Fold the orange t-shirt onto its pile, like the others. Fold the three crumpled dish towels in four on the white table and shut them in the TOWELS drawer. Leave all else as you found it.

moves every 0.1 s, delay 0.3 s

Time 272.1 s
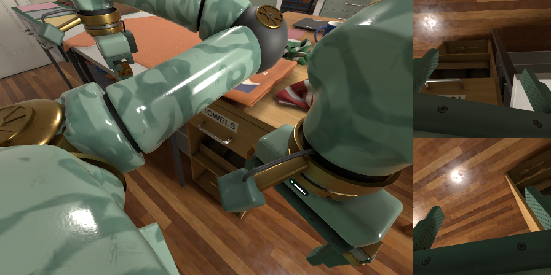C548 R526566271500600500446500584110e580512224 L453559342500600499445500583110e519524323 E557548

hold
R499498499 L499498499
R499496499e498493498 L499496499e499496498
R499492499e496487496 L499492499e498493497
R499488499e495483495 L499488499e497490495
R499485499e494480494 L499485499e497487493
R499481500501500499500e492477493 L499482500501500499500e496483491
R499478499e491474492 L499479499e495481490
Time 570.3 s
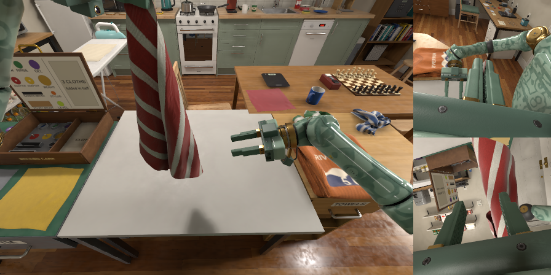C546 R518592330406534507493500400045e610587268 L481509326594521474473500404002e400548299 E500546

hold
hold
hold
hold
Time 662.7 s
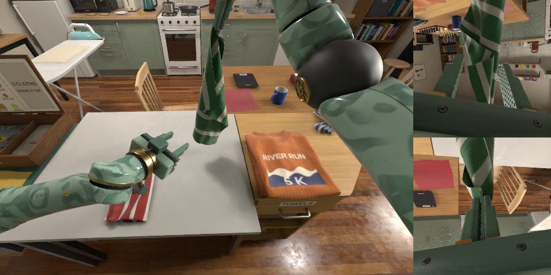C546 R509528379480588544407497464002e544527306 L482590335545535582419476554048e388581273 E500546

R499500496494510510500 L515500503506491490500
R499499497494509510500 L515500503505492489500
R498499497495509509500 L514500502505492489503
R498499497496507507500 L511499502504493492500
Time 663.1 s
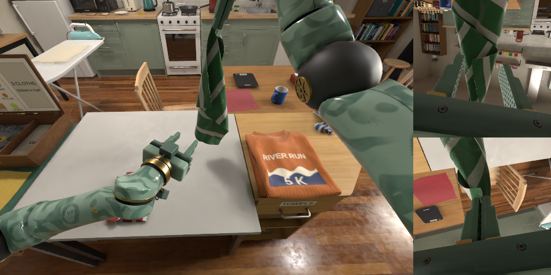C546 R508527377474588540404482478002e545528306 L488590337538522590410487541048e398593272 E500546

R499500498497505505500 L508500502503495495500
L504500501502498497500
hold
hold
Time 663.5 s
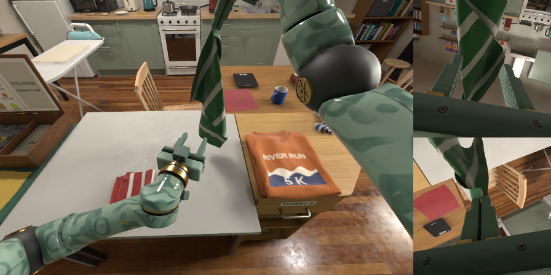C546 R507527376468587538405469492002e545529306 L493590338529511595404498529051e409601269 E500546

hold
hold
hold
hold
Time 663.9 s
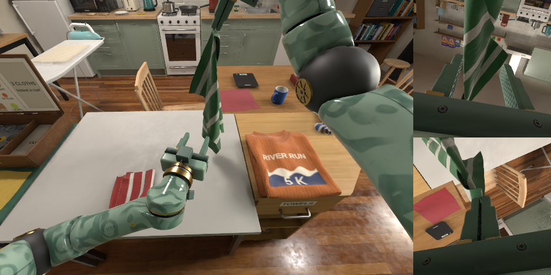C546 R507528376467587537406466494002e545529307 L494590338527509596404500527051e411603269 E500546

R500499499500501500500
hold
hold
hold
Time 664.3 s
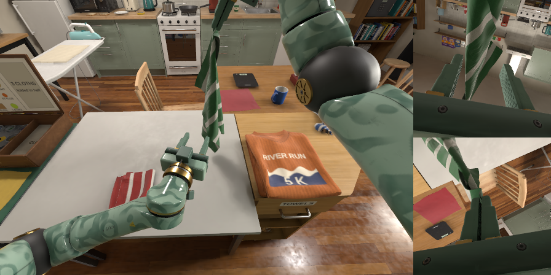C546 R507528376467587537406467494002e545529307 L494590338527509596404500527051e411603269 E500546

hold
hold
hold
hold
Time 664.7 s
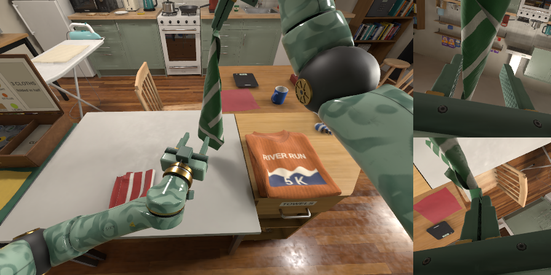C546 R507528376467587537406467495002e545529307 L494590339527509596404500527051e411603269 E500546

hold
hold
hold
hold
